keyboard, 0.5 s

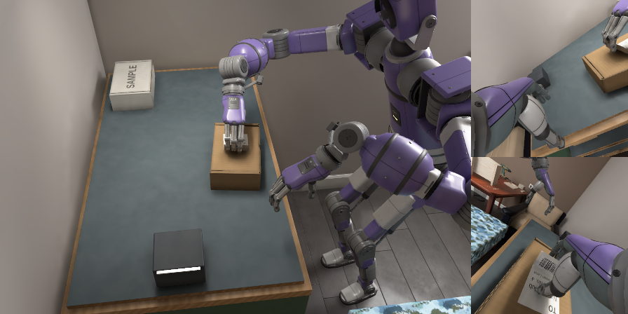R 8 821 931, 0 98 -20, -2 -20 -98, 57, tips 15 13 125, 20 91 122, 4 79 126, -12 81 122. L 146 785 679, -4 100 -2, 97 4 22, 82, tips 15 2 125, 21 -95 125, 4 -95 125, -13 -96 122. Base. Camera 1796, 0 69 72, 100 0 0

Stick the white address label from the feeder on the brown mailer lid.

R> r2 s5 k5 z17 thumb 0 -3 -1 index 1 -4 1 middle 0 -3 1 ring 0 4 0 L> x1
